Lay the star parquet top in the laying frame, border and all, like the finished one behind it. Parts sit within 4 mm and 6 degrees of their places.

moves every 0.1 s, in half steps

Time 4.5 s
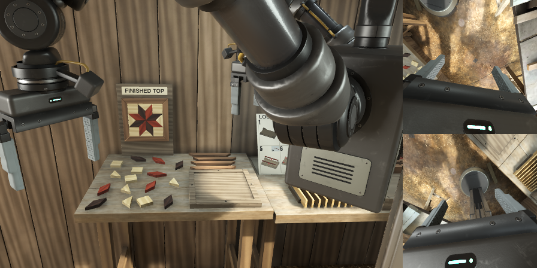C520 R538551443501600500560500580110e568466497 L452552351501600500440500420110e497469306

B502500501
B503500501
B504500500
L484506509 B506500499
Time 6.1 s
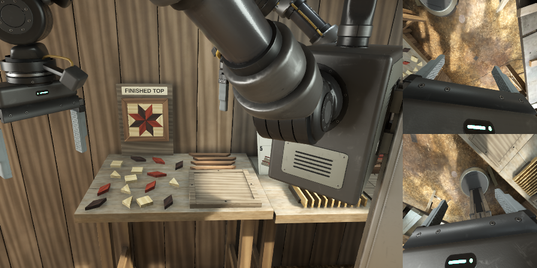C520 R529550450500600500560500580110e557466505 L443551358500600500440500420110e486469313

B511500500
B511500500
B510500500
B510500500
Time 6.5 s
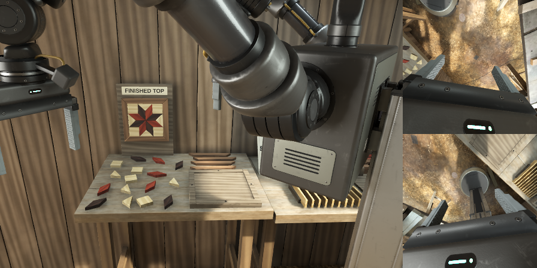C520 R525550453500600500560500580110e554466508 L439551361500600500440500420110e483469316

B510500500
B510500500
B509500499
B508500499
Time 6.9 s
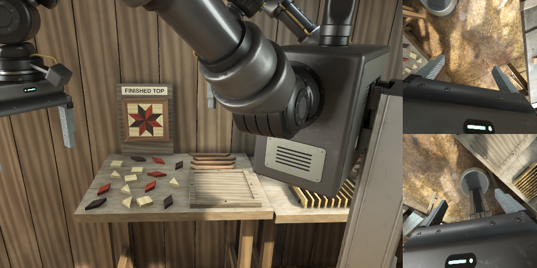C520 R521550456500600500560500580110e550466510 L436551363500600500440500420110e479469319

B508500500
B507500500
B506500500
B505500500
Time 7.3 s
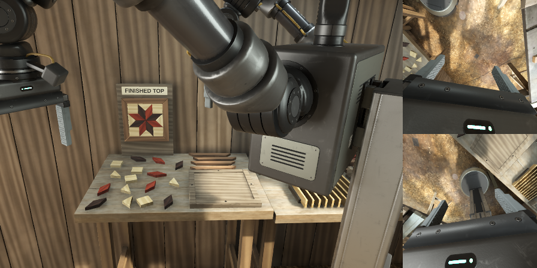C520 R519550458500600500560500580110e548466512 L433551365500600500440500420110e477469321

B505500500
B504500500
hold
B502500500
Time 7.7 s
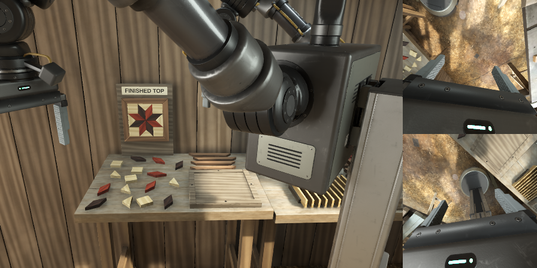C520 R518550459500600500560500580110e547466513 L432551366500600500440500420110e476469322

hold
hold
hold
hold
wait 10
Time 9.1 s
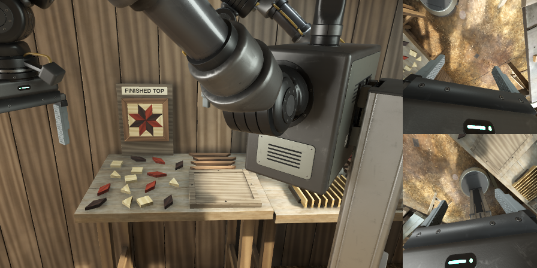C520 R518550459500600500560500580110e547466513 L432551366500600500440500420110e475469322

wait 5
B500500504
B500500509
B500500511
B500500508
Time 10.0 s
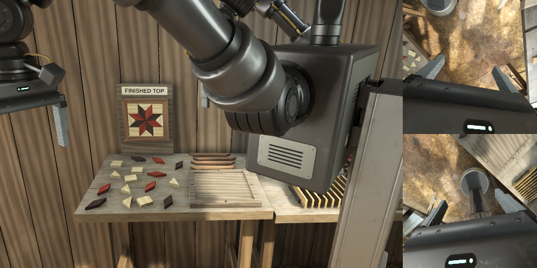C520 R517550457500600500558500581110e545466512 L433551363500600500441500419110e477469320

hold
hold
hold
hold
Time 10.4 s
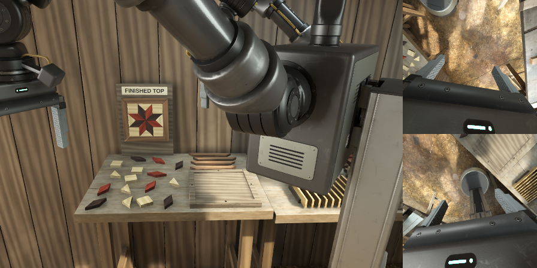C520 R517550457500600500558500582110e544466512 L433551362500600500442500419110e478469319

hold
hold
hold
hold
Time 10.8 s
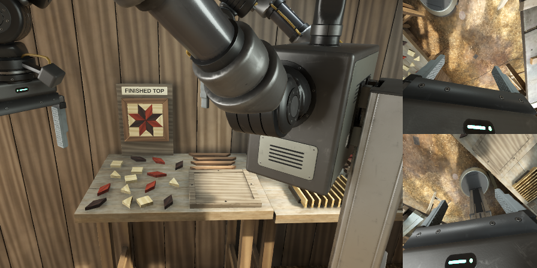C520 R517550457500600500558500581110e544466512 L433551362500600500442500419110e478469319

hold
hold
hold
hold
hold
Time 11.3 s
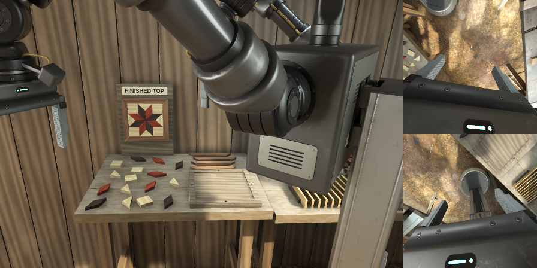C520 R517550457500600500558500581110e544466512 L433551362500600500442500419110e478469319

hold
hold
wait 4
B491500500
B477500500
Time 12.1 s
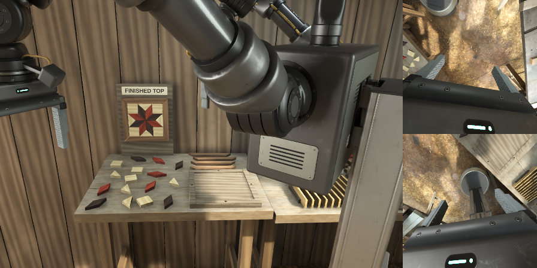C520 R517551456501600500558500581110e545466512 L434551362501600500442500419110e479469318

B463500499
B459500499
B463500500
B477500500
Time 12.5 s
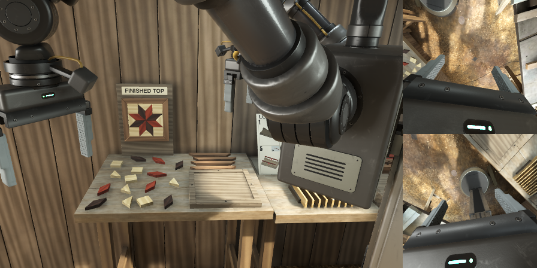C520 R534550445499600500558500581110e558466503 L450550350499600500442500419110e491469310

B492500504
B501500515
B502500532
L498502498 B501500547
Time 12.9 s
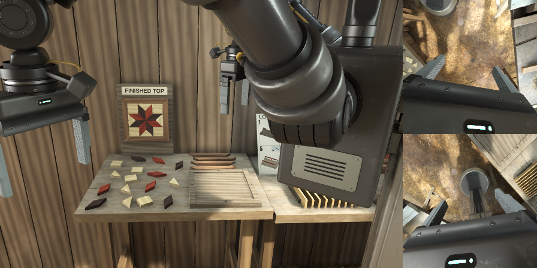C520 R528551444501600499553500585110e555466500 L450551344501600499447500415110e497469304

L513496485 B500500560
R515494483 B499500567
L506498492 B499500569
B500500567
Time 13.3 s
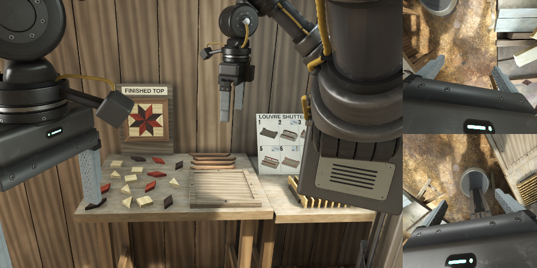C520 R524550426500600500535500594110e538466489 L468551313500600500465500406110e518469286

B501500560
L496500508 B501500549
B500500536
R506498500 B499500521
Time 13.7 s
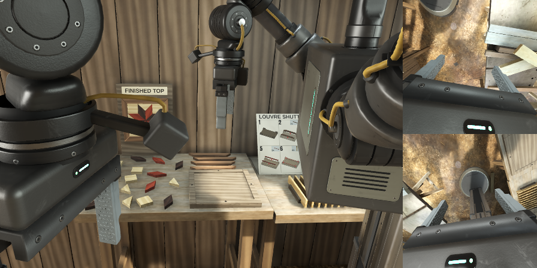C520 R520550417500600500522500598110e525466479 L480551297500600500478500403110e536469275

R504498502 L502498502 B503500507
R500500506 L498498506 B515500499
B531500498
B545500499
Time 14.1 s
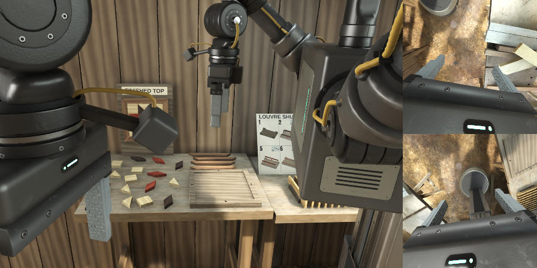C520 R514550419499600500522500598110e518466480 L474550299499600500478500402110e532469276

B553500499
B556500500
B552500500
B542500500
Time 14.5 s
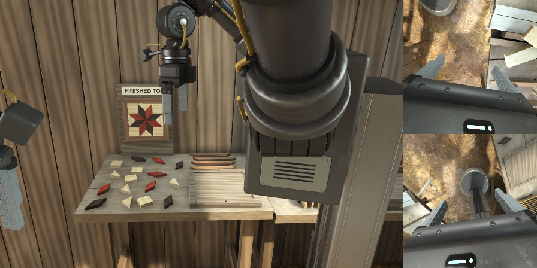C520 R488551424501600500522500598110e496466485 L448552304501600500478500402110e509469281

L514494501 B529500500
B514500500
B503500498
B499500493
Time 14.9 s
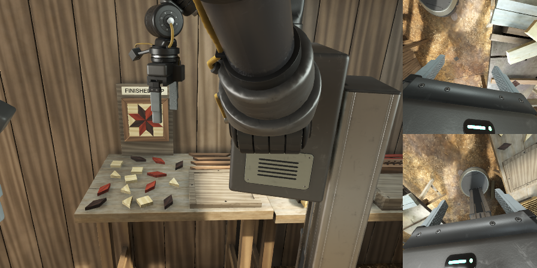C520 R484550425500600500522500597110e488466487 L444551306500600500478500403110e501469283

B499500486
B500500479
B500500473
L494500506 B500500467
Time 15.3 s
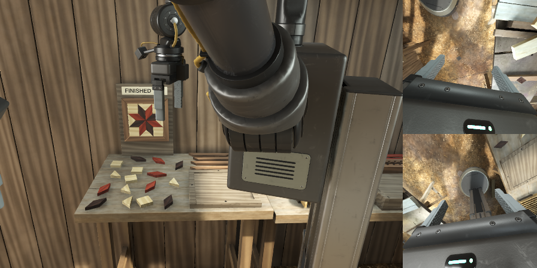C520 R486550430500600500529500596110e493466491 L437551314500600500471500404110e495469286

R500500504 B500500461
L504498502 B500500457
B500500452
L500500502 B500500447
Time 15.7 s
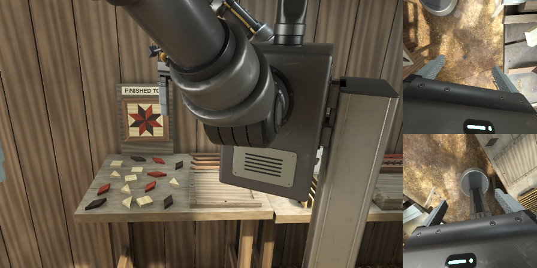C520 R489550440500600500541500591110e504466499 L426551332500600500459500409110e479469296

B500500442
B500500437
B500500434
L502498502 B500500429
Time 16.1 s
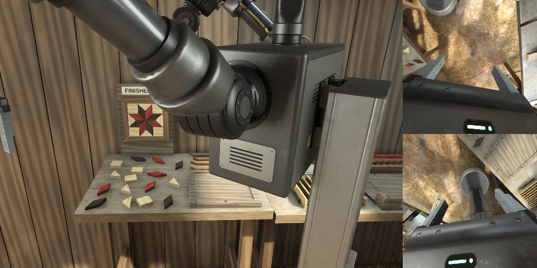C520 R495550454500600500558500582110e521466508 L411551359501600500442500418110e460469313

B500500424
B500500424
B500500422
L514494505 B500500418
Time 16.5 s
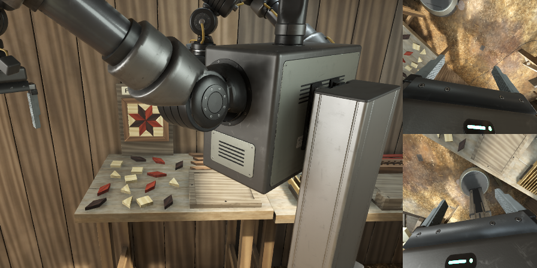C520 R509550468500600500575500566110e545466516 L406550395500600500425500434110e441468339

R502500506 B500500415
B500500415
B500500414
B500500413
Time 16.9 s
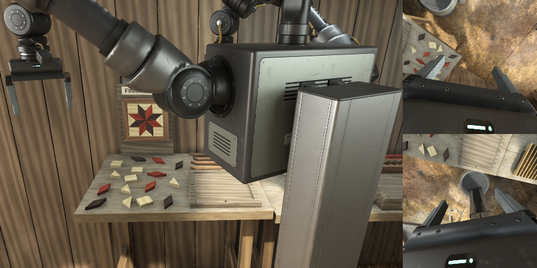C520 R523550480501600500589500545110e571466517 L405552436501600500411500455110e426469373

B500500414
B500500412
B500500414
B500500416
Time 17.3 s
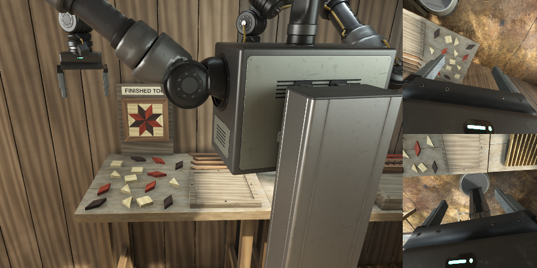C520 R544550488500600500598500521110e598466511 L419550475500600500402500480110e421469409

B500500416
B500500418
B500500422
B500500425
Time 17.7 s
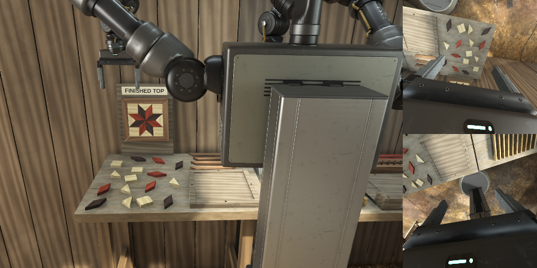C520 R562550490500600500600500497110e621466500 L437551507500600500400500503110e425469443

B500500427
B500500430
B500500435
B500500441
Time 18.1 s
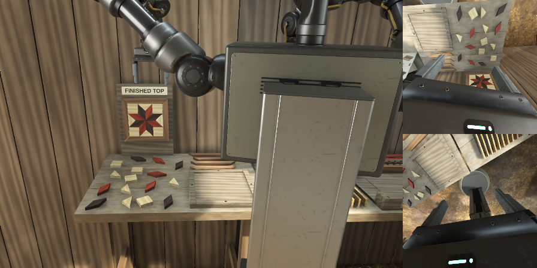C520 R579550488500600500597500476110e638466485 L460551531500600500403500524110e435469471

R498500498 B501500446
B501500450
L500500500 B500500454
B499500459
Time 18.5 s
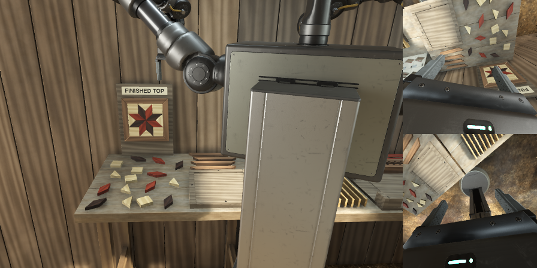C520 R590550486500600500593500463110e649466473 L478551545500600500407500538110e445469490

B500500465
B500500471
B500500477
L498500500 B499500483
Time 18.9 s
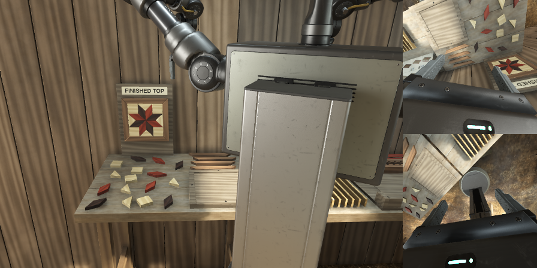C520 R596550483500600500589500455110e654466465 L489551551500600500411500545110e453469500

R498500502 B500500490
L498500498
hold
hold
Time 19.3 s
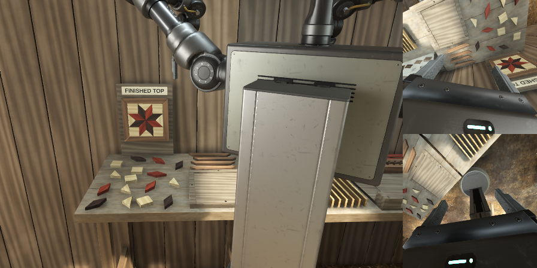C520 R596550483500600500589500454110e655466463 L491551552500600500411500546110e454469502

B500500500
L496500500
L488504503502500498500
L474508505
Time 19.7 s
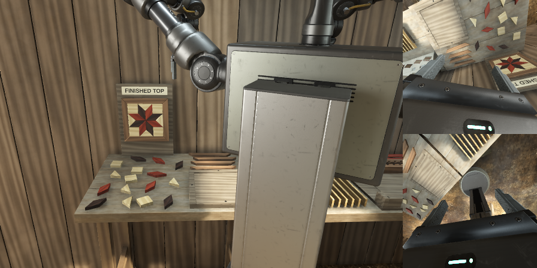C520 R596550483500600500589500454110e655466463 L489551552501600501411500546110e453470502

L462516504504500496500e475514483
L450522506506500496500e469518479
L442528505506500496500e463526476
L434536503506500494500e457536476
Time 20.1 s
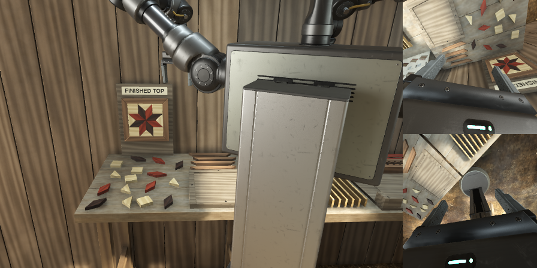C520 R596550483500600500589500454110e655466463 L479556554504600504411501546110e447474498

L432546501506502494500e455542474
L430556501506504494500
L428568497504506496500
L432578493504508496500
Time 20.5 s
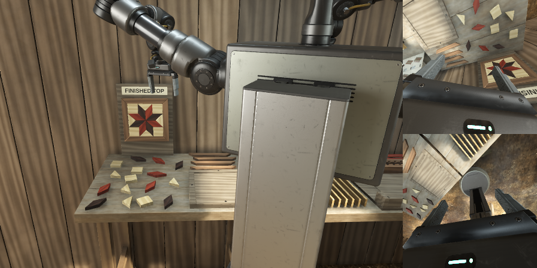C520 R596550483500600500589500454110e655466463 L464568554508599507413504549110e437484493

L438588489502510496500e459566482
L448598488502514498500e460576488
L459606486502518500500e466580495
L471610485500520500500e472580499
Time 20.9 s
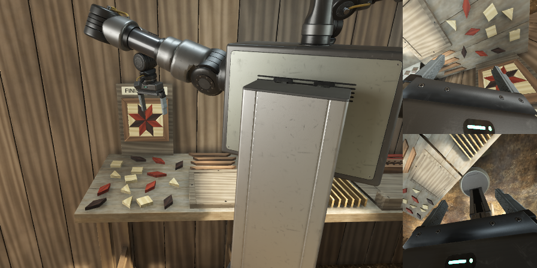C520 R596550483500600500589500454110e655466463 L454589551511599508419505558110e429498490

L481612485498522500500e480580507
L491610486498526502500e485578511
L501606488500528504500e493574518
L507598488498530506500e497566520
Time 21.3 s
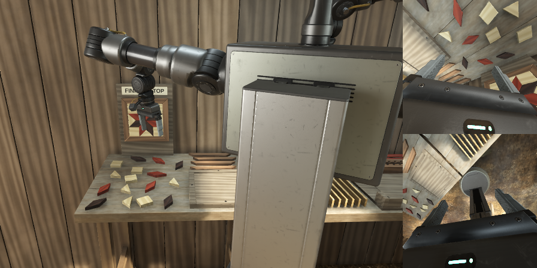C520 R596550483500600500589500454110e655466463 L453611549511599504431505572110e426514492

L510590492498532506500e503560526
L512582495498532508500e509552532
L514572497500532508500e511544530
L512560499500530508500e513536529
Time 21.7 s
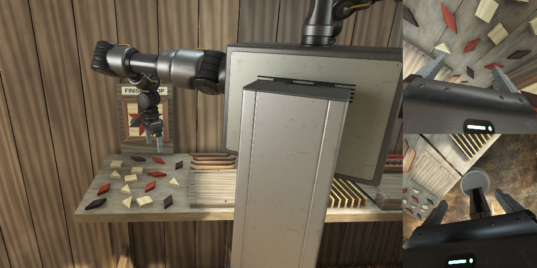C520 R596550483500600500589500454110e655466463 L455627548507600501449503586110e428525499

L510550500500528508500
L508540500500524508500
L506532502500520508500
L506524504500516506500
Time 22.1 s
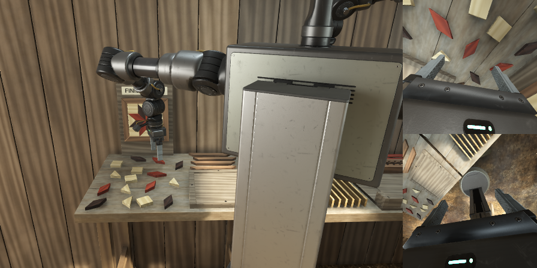C520 R596550483500600500589500454110e655466463 L457635548502600500463501593110e431531503

L504516502500514504500
L502510500500508504500
L500504500
hold
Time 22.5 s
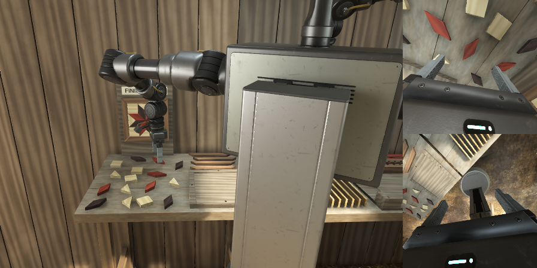C520 R596550483500600500589500454110e655466463 L457637549500600500468500595110e432533505

hold
L502506500
L502518500500500500460
L500546498500502500460
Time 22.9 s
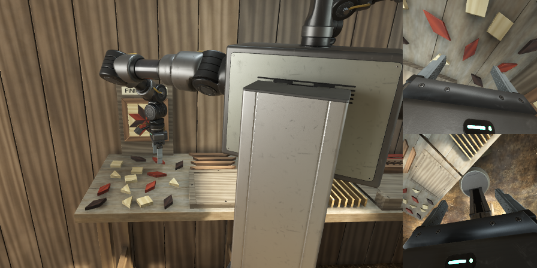C520 R596550483500600500589500454110e655466463 L457639549500600500468500595098e432533506

L500566498500502500460
L500562498500500500460
L502542500502500500471
L500518500
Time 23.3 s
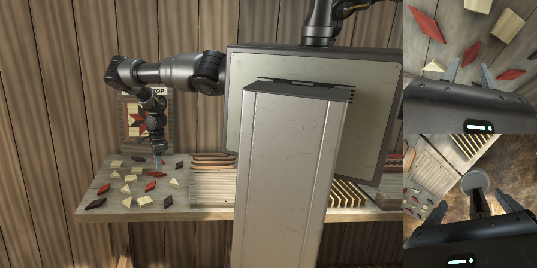C520 R596550483500600500589500454110e655466463 L457650549500600500469500595047e435538509

hold
hold
hold
hold
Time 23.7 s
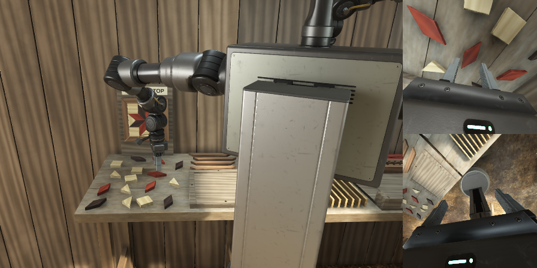C520 R596550483500600500589500454110e655466463 L457650548500600500469500595047e435539509

L500512500
L502524498
L502534498498500500500
L502536498
